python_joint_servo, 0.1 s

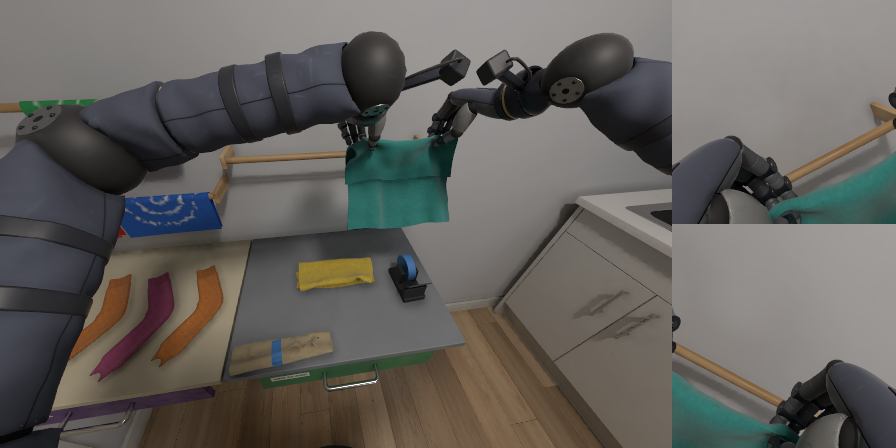R joints 109 57 -80 102 77 -59 45, 612 -211 1246, 34 28 -90, 91 13 39, 2, tips 16 41 123, 21 58 125, 4 56 125, -12 58 121, -28 54 109. L joints 113 10 -82 91 53 -88 90, 592 -71 1247, 41 -17 -90, -91 -13 -39, 1, tips 17 -42 122, 21 -59 125, 4 -56 124, -12 -58 121, -27 -55 109. Torso joints 684. Base. Head 0 39. Camera 136 -1 1407, 78 0 -63, 0 -100 0
right.servo_j([1.910, 1.002, -1.401, 1.776, 1.351, -1.027, 0.785])
right.gripper.move(0.002)
right.move_thumb(0.016, 0.041, 0.123)
right.move_index(0.021, 0.058, 0.125)
right.move_middle(0.004, 0.056, 0.125)
right.move_ring(-0.012, 0.058, 0.121)
right.move_little(-0.028, 0.054, 0.109)
left.servo_j([1.966, 0.178, -1.431, 1.596, 0.926, -1.530, 1.578])
left.gripper.move(0.001)
left.move_thumb(0.017, -0.042, 0.122)
left.move_index(0.021, -0.059, 0.125)
left.move_middle(0.004, -0.056, 0.124)
left.move_ring(-0.012, -0.058, 0.121)
left.move_little(-0.027, -0.055, 0.109)
torso.move(0.684)
base.move(0.000, 0.000, 0.000)
head.move(-0.001, 0.681)

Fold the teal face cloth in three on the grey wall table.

right.servo_j([1.920, 1.027, -1.417, 1.861, 1.343, -1.057, 0.848])
right.gripper.move(0.000)
right.move_thumb(0.017, 0.057, 0.116)
right.move_index(0.020, 0.048, 0.121)
right.move_middle(0.004, 0.052, 0.122)
right.move_ring(-0.012, 0.059, 0.121)
left.servo_j([1.954, 0.213, -1.420, 1.689, 0.949, -1.577, 1.619])
left.gripper.move(0.000)
left.move_thumb(0.017, -0.055, 0.117)
left.move_index(0.020, -0.047, 0.121)
left.move_middle(0.004, -0.053, 0.123)
left.move_little(-0.028, -0.055, 0.109)
torso.move(0.683)
head.move(-0.002, 0.681)
